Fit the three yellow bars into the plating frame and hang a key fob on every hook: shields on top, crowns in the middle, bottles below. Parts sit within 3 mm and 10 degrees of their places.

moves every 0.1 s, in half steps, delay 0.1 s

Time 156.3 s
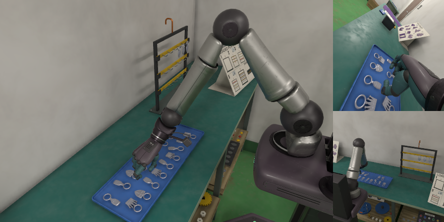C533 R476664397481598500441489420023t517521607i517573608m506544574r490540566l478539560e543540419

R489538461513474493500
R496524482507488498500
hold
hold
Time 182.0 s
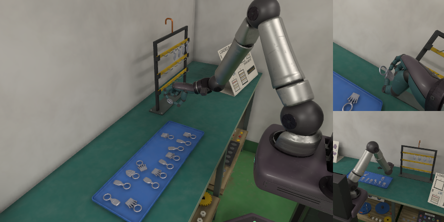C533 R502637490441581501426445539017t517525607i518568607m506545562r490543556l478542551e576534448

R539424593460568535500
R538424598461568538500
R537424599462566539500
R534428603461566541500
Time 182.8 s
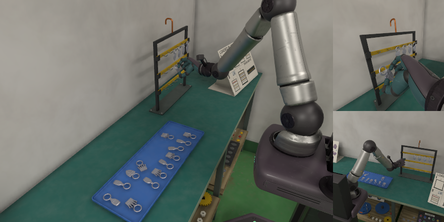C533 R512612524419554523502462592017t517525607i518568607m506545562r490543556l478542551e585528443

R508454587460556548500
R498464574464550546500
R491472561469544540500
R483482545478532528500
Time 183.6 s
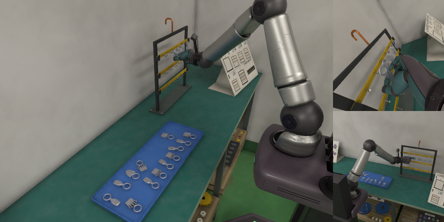C533 R511603544417533546549500587017t517525607i518568607m506545562r490543556l478542551e578530442

hold
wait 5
R501498496
hold
hold
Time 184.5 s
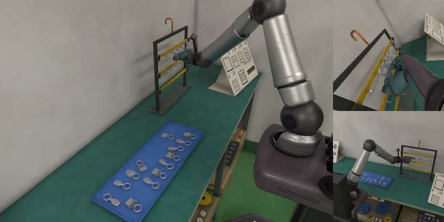C533 R511603544418533546549500587017t517525607i518568607m506545562r490543556l478542551e577530442

hold
hold
R488498506503496500500
R476500512506492499500
R469506517
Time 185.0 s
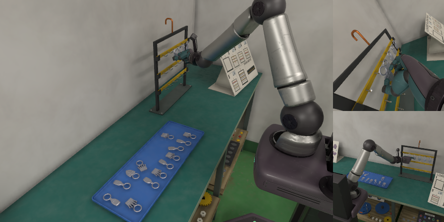C533 R509602545417532546548499588017t517525607i518568607m506545562r490543556l478542551e577530442

R472510516504496498500
R479516511
R484520508
R489524504
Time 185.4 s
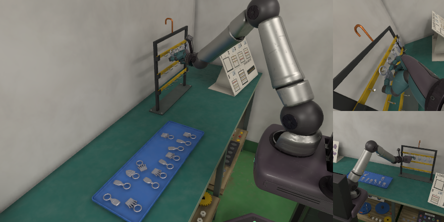C533 R505605547416532544546497589017t517525607i518568607m506545562r490543556l478542551e575533446

R496522502
hold
R501506498
hold
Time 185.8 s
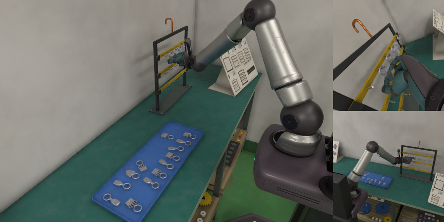C533 R504608548416532544546497589017t517525607i518567607m506545562r490543556l478542551e573535448

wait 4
R501498498
hold
hold
hold
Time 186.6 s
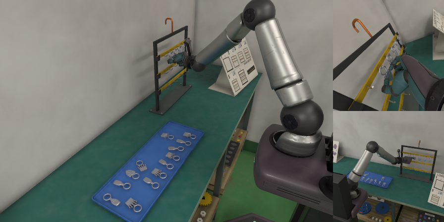C533 R503608548416532544546497589017t518525607i518567607m506545562r490543556l478542551e573535448

R503500500t500507497i501494498
R504502498t500501500i500499500
Rt500498500i500502500
Rt500496500i500504500
Rm500500501r500500501l500500501
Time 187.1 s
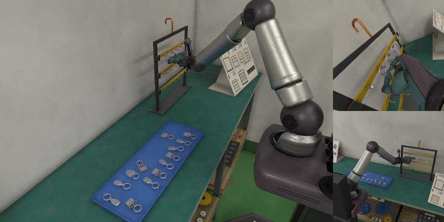C533 R504608548417533544546497589017t518524607i518567607m506545562r490543556l478542551e573535448

R501498498t499499500i499503500m500499505r500498504
Rm500498507r500499503l501498505
Rt499501499m500498508r500498506l500499503
Rm500500506l500499502
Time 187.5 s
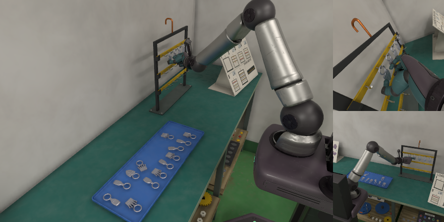C533 R504608548417532544546497589021t517521607i517572607m506544567r490541559l478541553e573535448

Rm500500504r500500504l501498503
Rm500501503r500500502
Rr500500502l501499503
Rr500500502
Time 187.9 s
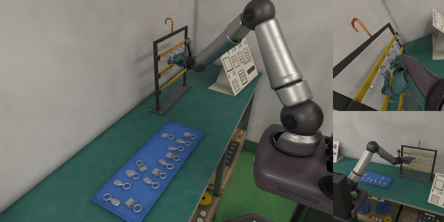C533 R504608548416532544546497589021t516522606i517572607m506544574r490540564l479538558e573535448

R508498496
R516498489t500498500i500501500l500501501
R525500481502494497500
R526502472509486492500i500501500
R523512454516472482500
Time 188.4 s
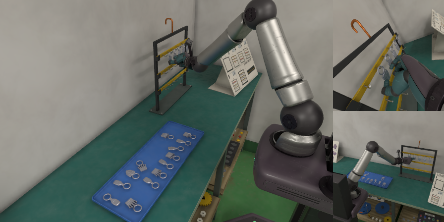C533 R505608547416532544546497589023t516521606i517573608m506544574r490541566l479539559e574534448

R515522438525458474500
R503532418531444466500
R492540403537436463500
R480548388539432462500
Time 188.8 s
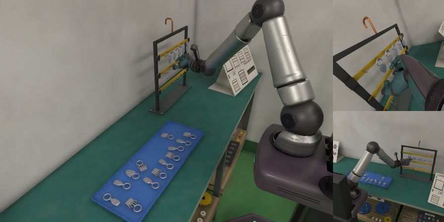C533 R508611538414539532526481595023t517520606i517573608m506544574r490541566l479539560e581533449

R470552378542430462500
R462556369541430463500
R457558363540430465500
R452558359539430467500
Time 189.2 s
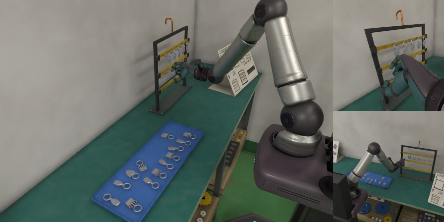C533 R504620518416554510484458589023t517520606i517573608m506544574r490541566l479539560e583534451

R448558356539430469500
R445558356538430471500
R443558355537432475500
R440556355536432477500
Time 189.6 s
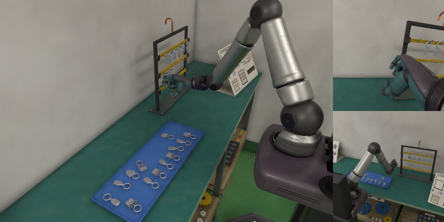C533 R496630495427568492444448565023t517520606i517573608m506544574r490541566l479539560e579535451

R440556355534432479500
R439556354534430479500
R438554355534428479500
R438552355534426479500
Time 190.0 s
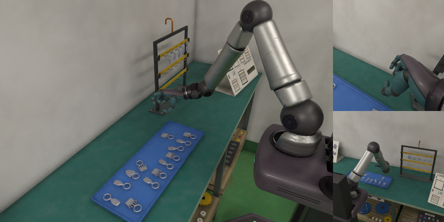C533 R486640471442579482419447528023t517520606i517573608m506544574r490541566l479539560e571538450

R438552358535424481500
R440550362535422481500
R442548366533420483500
R442546372533420483500
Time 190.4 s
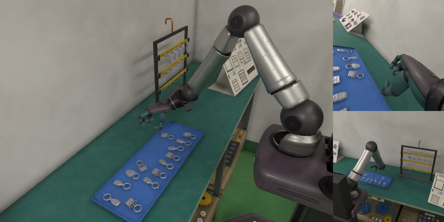C533 R476650447461589477412456481023t517520606i517573608m506544574r490541566l479539560e560541445

R445546379532418485500
R448544384532418485500
R452544389531418483500
R454544396531420483500
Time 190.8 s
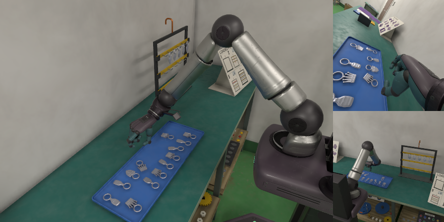C533 R468658427479596481428472436023t517520606i517573608m506544574r490541566l479539560e545546437

R456544403531420483500
R464542416528426486500
R470538431524432488500
R480536451517450491500
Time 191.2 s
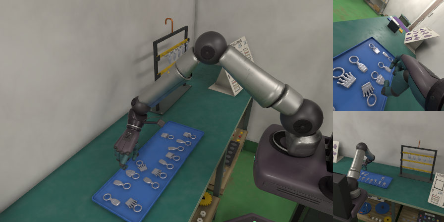C533 R460665411495600492463490408023t517520606i517573608m506544574r490541566l479539560e531556423

R487532467512468494500
R495524481505484496500
R499512492503492500500
hold
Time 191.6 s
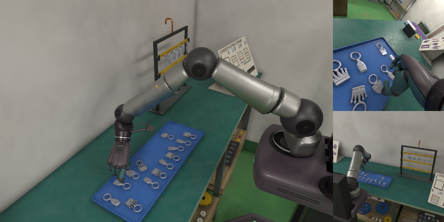C533 R458671405500600500485500401023t517520606i517573608m506544574r490541566l479539560e524564415

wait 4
R503498500
hold
hold
R503498502
hold
R503498502
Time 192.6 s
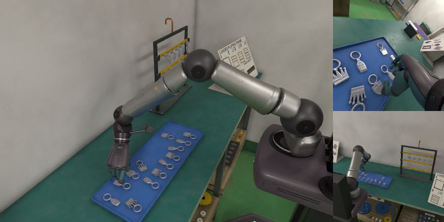C533 R457672404500600500486500401023t517520606i517573608m506544574r490541566l479539560e524565415

hold
hold
R516504499
R528512496500502500500
R539520495e507488511
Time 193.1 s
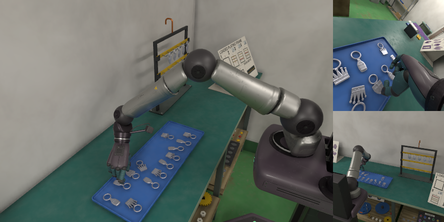C533 R458672404500600500486500401023t517520606i517573608m506544574r490541566l479539560e524565415

R541524493
R534524496
R522524497
R513520500
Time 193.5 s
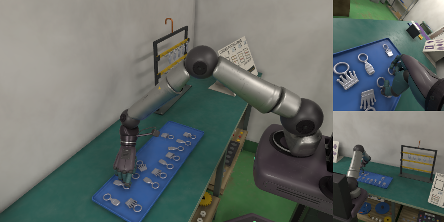C533 R464676403500600500485500401023t517520606i517573608m506544574r490541566l479539560e525562417

R507514501
R502506497
R501502493
R501502486
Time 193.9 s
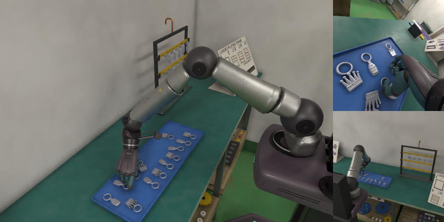C533 R465678403500600500485500401023t517520606i517573608m506544574r490541566l479539560e525563417

R499502482
R499500479
R499500479
R499500484
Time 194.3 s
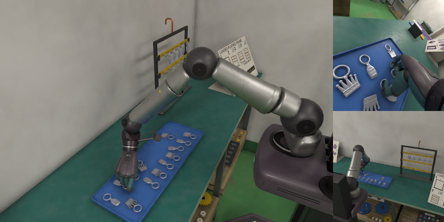C533 R465678401500600500485500401024t517520606i517573608m506544574r490541566l479539560e525563415

R501500488
R501494496t500501501
R503486500
R503478502
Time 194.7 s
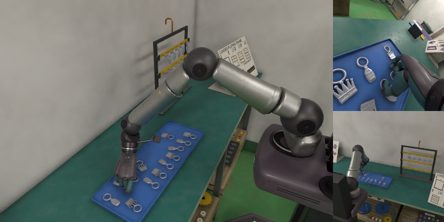C533 R464678399500600500485500401024t517520606i517573608m506544574r490541566l479539560e524563414

R503468502
R498452499t500500499
R495434494
R489406489497502498500e523458493
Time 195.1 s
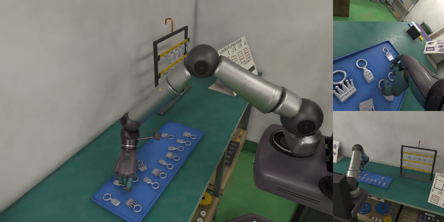C533 R464674399500600500485500401023t517521607i517573608m506544574r490541566l479539560e526560414

R484388488491508495500
R479388501486524495500
R480412520484540498500
R487478540494550508500
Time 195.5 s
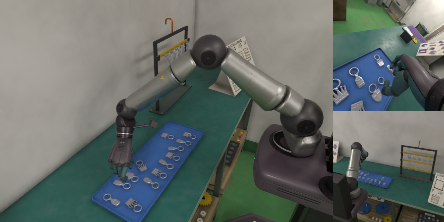C533 R462658397502600496481497402023t517521606i517573608m506544574r490541566l479539560e530553413

R498544552509554517500
R508586555520548523500
R513594548524538521500
R515578537522526517500
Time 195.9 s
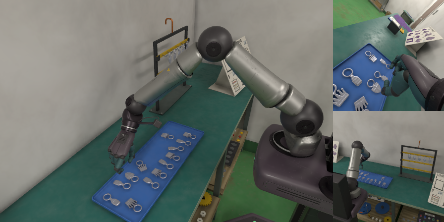C533 R459660404494600497455495411023t517521606i517573608m506544574r490541566l479539560e534549416

R512558524516516512500e499512524
R509532512509510507500e500508520
hold
R503504502
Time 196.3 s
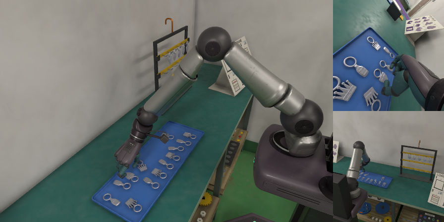C533 R461671409487599508444500417023t517521606i517573608m506544574r490541566l479539560e534550419

hold
hold
hold
hold
R502512501500498500500
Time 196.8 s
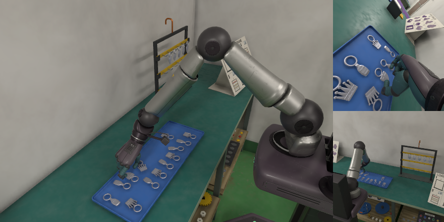C533 R461671409486599509443500418023t517521606i517573608m506544574r490541566l479539560e534550420

R502524501500496500500
R502534501
R502532501
R502526501
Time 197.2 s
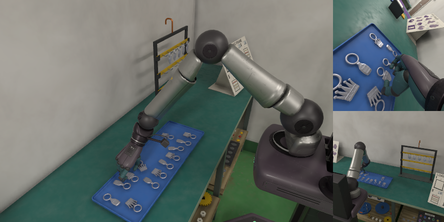C533 R461675409486599509445500417023t517521606i517573608m506544574r490541566l479539560e532553421

R502520501
R502512501
hold
hold
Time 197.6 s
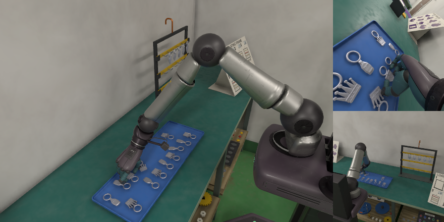C533 R460678409486599509445500417023t517520606i517573607m506544574r490541566l479539560e531555422

Rt500505500i500496500
R504504501
Rt501505500i501496501
Ri501496500
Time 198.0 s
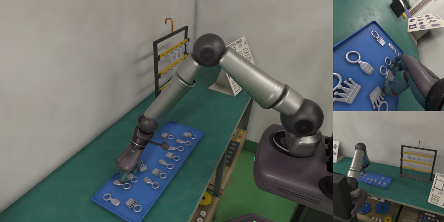C533 R460678409486599509445500417018t516524606i517571607m506544574r490541566l479539560e531555422

Ri501495500
Rt500498500i500499500
Rt500502499i501496499m500500498r500500498l500500498
Rt500502499i501497499m500500497r500500497
Rt500503499i501496499m500500497l500500498
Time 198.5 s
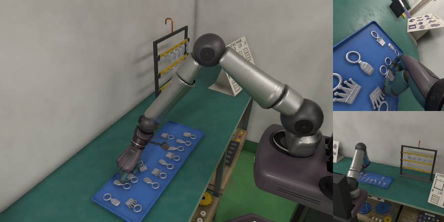C533 R460678409486599509445499417017t517525606i517570607m506544574r490541566l479539559e531555422

Rm500500497r499500498l500500498
hold
Rt500503499r500500499
Rt500504499i500495499m500500499r500501499l500501499
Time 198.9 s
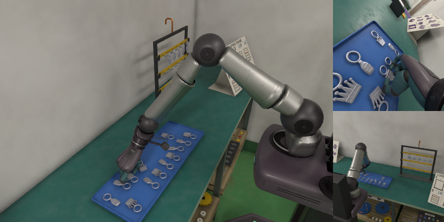C533 R461678409486599509445499417016t517525606i517569607m507544570r490541562l478539556e531555422

Rm500500498r500501498
Rt501505499i501494499l500501499
hold
Rt501507498i501493498m500500498r500500498l501500498
R505498504500502500500
R507482508500506500500t501508497i501491497m500500498r500501498
R512462520493518502500
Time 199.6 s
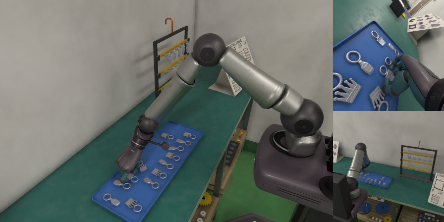C533 R461678409486599509445499417016t517525606i517569607m507544567r490541559l479540554e531555422

R522440537486536505500t501510497i502490497m500500498r500501498l500501499
R530426559477554507500
R540418579470568510500t501512496i502489496m500501498l500501498e586442575
R548416595466576511500e597444578
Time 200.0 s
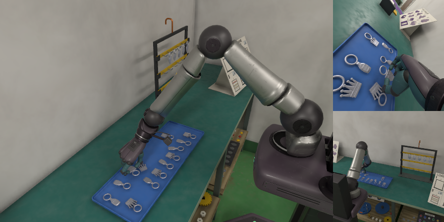C533 R463671414485599505432493427016t517525607i517568608m507544565r490542558l478541553e537549426

R555416606465578513500e601446566
R560418612463578515500i502488495r500501499
R561418618462578516500
R563418625462578519500
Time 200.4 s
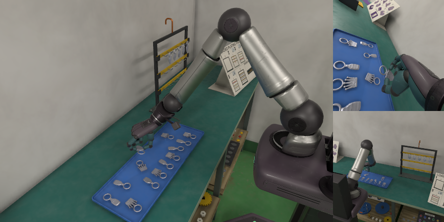C533 R471657430478597493409477465016t518525607i517568608m507545563r490543557l478542551e553540437

R564418630462576519500
R564420633464574520500
R564422633464572523500
R564424633465570526500
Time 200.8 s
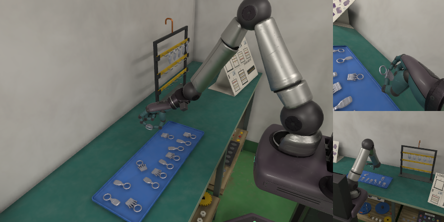C533 R480644450463592486407464513016t518525607i518568608m507545563r490543556l478542551e568532439

R565426634465570526500
R563426635465570529500
R561426636465570531500
R558430634466570534500
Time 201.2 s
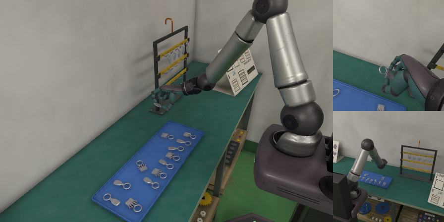C533 R490631473444582487427459555016t518525607i518568608m507545563r490543556l478542551e578527439

R557432633465570536500
R554434630466570537500
R550436625467570540500
R544440620468572541500
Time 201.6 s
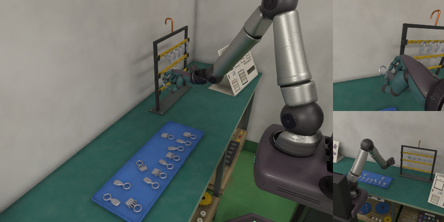C533 R498619495426567497463463585016t518525607i518568608m507545563r490543556l478542551e583525438

R539446613468572544500
R530450604468570544500
R524456597471568544500
R515462585474564540500
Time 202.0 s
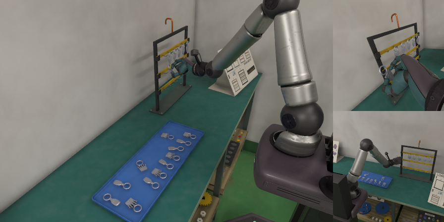C533 R504609515415549519508476597016t518525607i518568608m507545563r490543556l478542551e583525437

R504472569477556536500
R495480552482544529500
R487486536488530519500
R487492523494518511500
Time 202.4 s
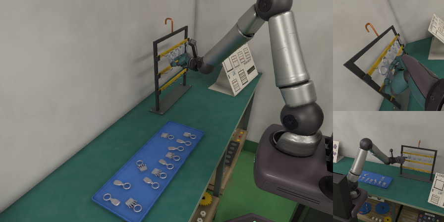C533 R506603529416535541542495591016t518525607i518568608m507545563r490543556l478542551e578526436

R491496511496508505500
hold
hold
hold
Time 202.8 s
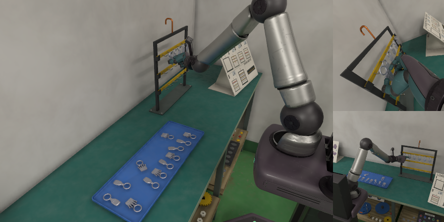C533 R504603532417532546549500587016t518525607i518568608m507545563r490543556l478542551e575527436

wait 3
R488498506505500496500
R476498512509500495500
R468504515
R469510514
